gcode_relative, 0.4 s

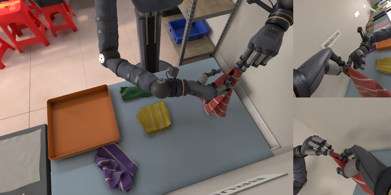R 574 76 339, -38 92 0, 92 38 0, 27, tips 15 26 124, 24 67 125, 6 68 125, -10 40 66, -22 39 60. L 590 104 399, 25 -35 -90, -53 73 -43, 0, tips 14 -39 125, 23 -46 124, 5 -47 126, -10 -43 56, -22 -42 50. Base. Camera 829 -262 847, -44 10 -89, 28 96 -3

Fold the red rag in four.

T1 G91 G1 X-8.3 Y7.7 Z-2.2 A0.0 B0.0 C0.0 S27.0
